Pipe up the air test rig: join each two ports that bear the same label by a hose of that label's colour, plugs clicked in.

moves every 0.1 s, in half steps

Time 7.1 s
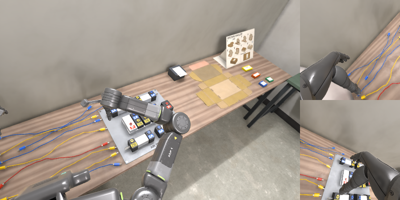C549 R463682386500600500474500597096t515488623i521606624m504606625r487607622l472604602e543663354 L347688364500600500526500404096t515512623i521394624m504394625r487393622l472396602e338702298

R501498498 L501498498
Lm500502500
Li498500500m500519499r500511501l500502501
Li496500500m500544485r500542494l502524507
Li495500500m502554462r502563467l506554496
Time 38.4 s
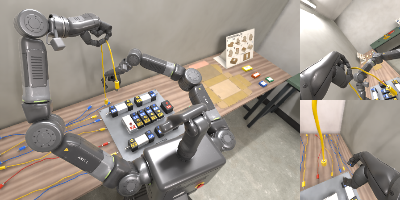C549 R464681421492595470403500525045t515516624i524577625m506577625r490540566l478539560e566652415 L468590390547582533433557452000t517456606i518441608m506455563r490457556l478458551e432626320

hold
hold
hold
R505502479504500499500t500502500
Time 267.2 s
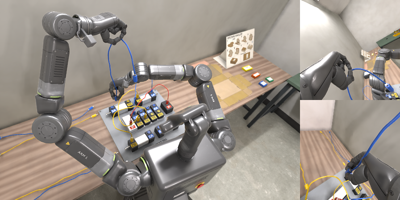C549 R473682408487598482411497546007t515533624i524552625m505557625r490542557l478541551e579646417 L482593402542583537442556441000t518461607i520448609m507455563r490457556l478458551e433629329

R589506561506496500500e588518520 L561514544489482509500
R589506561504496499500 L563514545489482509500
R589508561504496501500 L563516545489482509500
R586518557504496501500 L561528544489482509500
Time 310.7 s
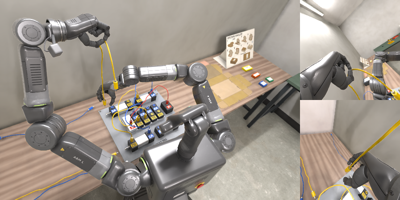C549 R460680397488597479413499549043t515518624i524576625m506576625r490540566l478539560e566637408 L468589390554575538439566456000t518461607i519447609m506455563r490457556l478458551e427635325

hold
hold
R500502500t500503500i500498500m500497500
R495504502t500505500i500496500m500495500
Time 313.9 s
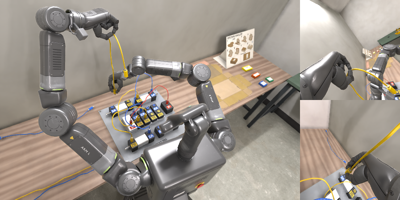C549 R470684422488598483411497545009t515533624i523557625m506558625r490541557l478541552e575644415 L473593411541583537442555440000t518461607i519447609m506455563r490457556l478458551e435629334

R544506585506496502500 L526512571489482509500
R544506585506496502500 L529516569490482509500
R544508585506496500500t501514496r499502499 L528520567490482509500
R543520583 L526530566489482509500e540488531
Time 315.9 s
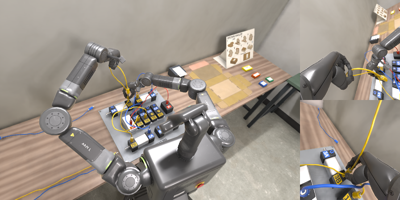C549 R485737455488599489409494541009t514533624i523556625m506558625r490543556l478542551e585678425 L470654435506598519471520406000t518461607i519447609m506455563r490457556l478458551e430639337

hold
L503498499
hold
R501500496
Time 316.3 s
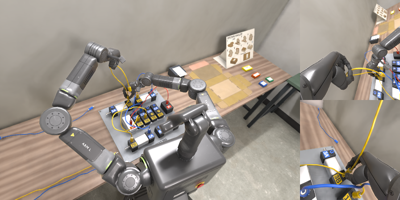C549 R485736455488599489409494541009t514533624i523556625m506558625r490543556l478542551e585678425 L470654435506598519470520407000t518461607i519447609m506455563r490457556l478458551e430638337

R502504494501500498500
R502508494503500499500
R501508496
R501508496
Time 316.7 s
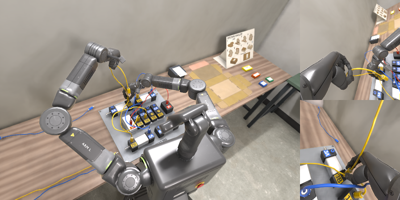C549 R485738454489599490409494541009t514533624i523556625m506558625r490543556l478542551e585679425 L470654435506598519470520407000t518461607i519447609m506455563r490457556l478458551e430638337

R503510497
R503510497
Rt502517495i499492497
Rt502519494i499491497m500491496
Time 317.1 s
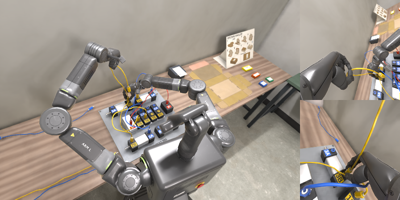C549 R485739454489599490409494541009t514533624i524556625m506558625r490543556l478542551e585680425 L470653435506598519470520407000t518461607i519447609m506455563r490457556l478458551e430638337

R503504499t503521492i498489496m500490495
Rt503523492m500489495
Ri497489496m499489495
hold
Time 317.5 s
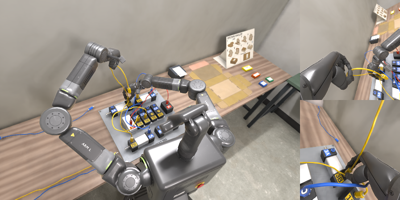C549 R485740454489599490409494541008t515534624i524556625m506558625r490543556l478542551e585680425 L470654435506598519470520407000t518461607i519447609m506455563r490457556l478458551e430638337

R503510497i497488496m499488495
R505516498
R505522498
R505522498
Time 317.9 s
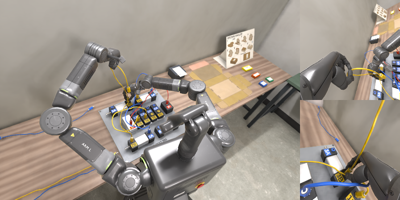C549 R485741454488599490409493541008t514534624i523556626m507558626r490543556l478542551e585681425 L470653435506598519470520407000t518461607i519447609m506455563r490457556l478458551e430638337

R505528498e496506499
R507532498e494508500
Re498510499
R505524498
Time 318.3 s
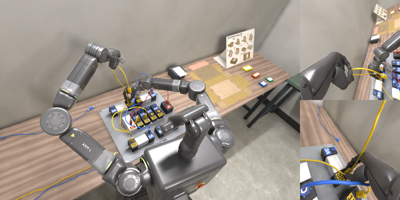C549 R485742454488599490409493541008t514534624i523555626m507558625r490543556l478542551e585681425 L470654435506598519470520407000t518461607i519447609m506455563r490457556l478458551e430638337

hold
R505524498499500496500
hold
hold
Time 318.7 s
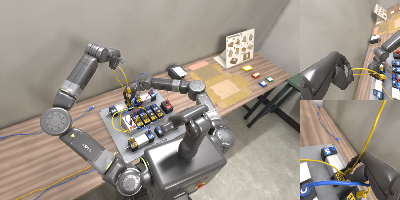C549 R485742454488599491409493541008t514534624i523555626m507558625r490543556l478542551e585680424 L470653435506598519470520407000t518461607i519447609m506455563r490457556l478458551e430638337

hold
hold
L501500503
L501500504
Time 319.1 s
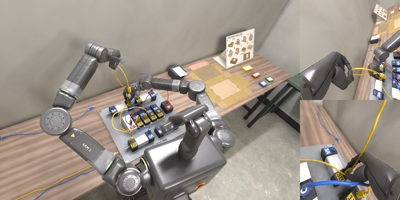C549 R485742454488599491409493541008t514534624i523555626m507558625r490543556l478542551e585680424 L470654435506598519470520407000t518461607i519447609m506455563r490457556l478458551e430638337

hold
hold
hold
hold
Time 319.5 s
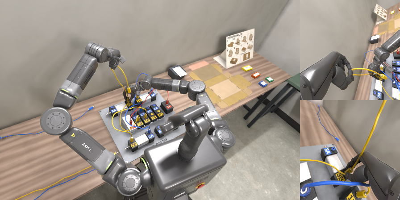C549 R485742454488599491409493541008t514534624i523555626m507558625r490543556l478542551e585680424 L470654435506598519470520407000t518461607i519447609m506455563r490457556l478458551e430638337

hold
hold
R505516498
R503508499
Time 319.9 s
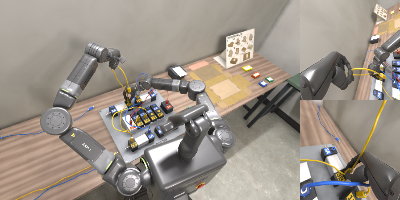C549 R485742454489599490409494541008t514534624i523555626m507558625r490543556l478542551e585680424 L470654435506598519470520407000t518461607i519447609m506455563r490457556l478458551e430638337

R501502498
R501496498
R501494498
Rt503524491i498488495m499488494
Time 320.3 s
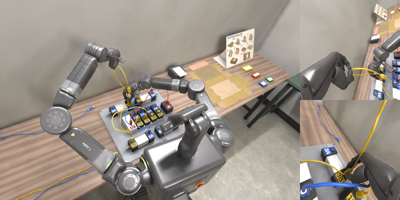C549 R485742454490599490409495541008t514533624i523555626m507558626r490543556l478542551e584680424 L470654436506598519470520407000t518461607i519447609m506455563r490457556l478458551e430638337

hold
hold
hold
hold
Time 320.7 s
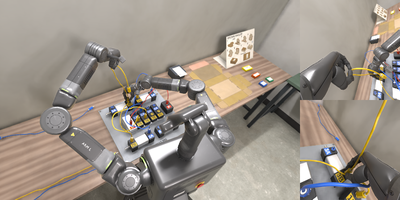C549 R485742454490599490409495541008t514533624i523555625m507558625r490543556l478542551e584680424 L470654436506598519470520407000t518461607i519447609m506455563r490457556l478458551e430638337

R501494498
hold
hold
R501494496t503522492i498491496m499490495r500500501
Rt502510497i500501499m499498498r500498503l501499503
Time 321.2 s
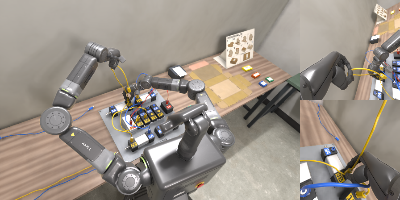C549 R485742454490599490409495541008t514533624i523555625m507558626r490543556l478542551e584680424 L470654436506598519470520407000t518461607i519447609m506455563r490457556l478458551e430638337

Rt501496500i501511500m500508500r500497505l501498507
R501496498t501491500i500510500m500511500r500498509l500498505
Rt501490500i500513500m500511500 L501498498
R503500499t500491500i500507500m500505500r500500504l500500502
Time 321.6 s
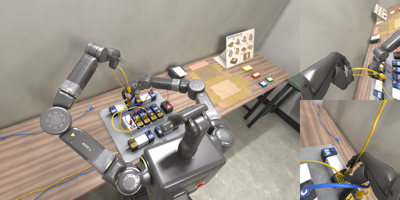C549 R484741454489599490409494541026t515526624i524566625m506568625r490540565l478539557e584679424 L470654436506598519470520407000t518461607i519447609m506455563r490457556l478458551e430638337

R506484506
R512466515
R518448521t500498500l501500501
R526438517t500501500
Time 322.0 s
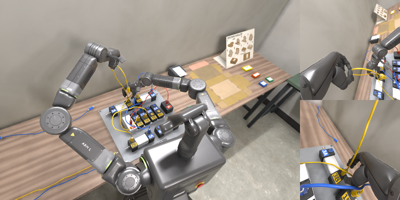C549 R486735457490599490409495541033t515521624i524570625m506570625r490540566l478540559e586678425 L470654436506598519470520407000t518461607i519447609m506455563r490457556l478458551e430638337

R537428502t500503500e540460501
R550422484e557454501
R558418474e565450497
R559418470496502499500e561454494
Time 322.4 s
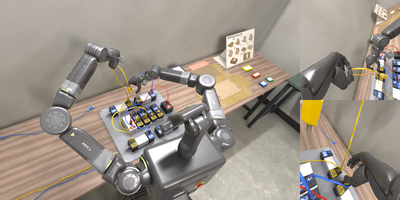C549 R495719456489599490409494541031t515524624i524570625m506570625r490540566l479539559e597668425 L470654436506598519470520407000t518461607i519447609m506455563r490457556l478458551e430638337

R552418472489506494500e546454490
R545416475484510490500e524454491
R532418481479514486500e501452490
R519424483476518485500
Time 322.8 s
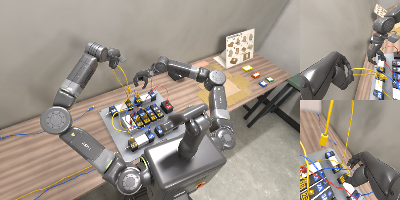C549 R505702451494598481412504547030t515524624i524570625m506570625r490540566l479539559e604658423 L470653436506598519470520407000t518461607i519447609m506455563r490457556l478458551e430638337

R500438475474518483500
R483442462477514486500
R460462450484510490500
R446484447e452478492
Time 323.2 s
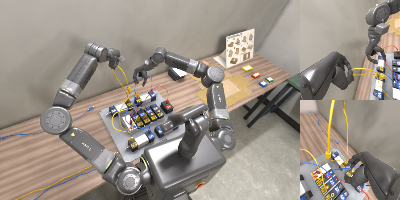C549 R502691443501594466419520555030t515524624i524570625m506570625r490540566l479539559e596651421 L470654436506598519470520406000t518461607i519447609m506455563r490457556l478458551e430638337

R452498456
R468500470
R486500485
R498498495
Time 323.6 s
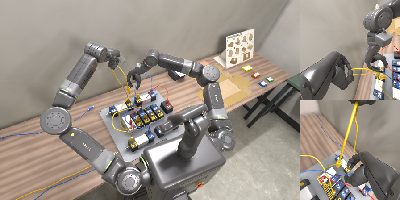C549 R494691436502594466419521555030t515524624i524570625m506570625r490540566l479539559e590649420 L469654436506598519470520407000t518461607i519447609m506455563r490457556l478458551e430638337

hold
hold
hold
hold
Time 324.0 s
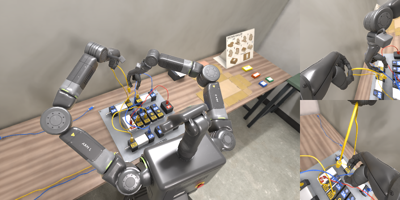C549 R494691436501594466419521555030t515524624i524570625m506570625r490540566l479539559e590649420 L470654436506598519470520407000t518461607i519447609m506455563r490457556l478458551e430638337

R503500499
R504502499
R504500499
hold
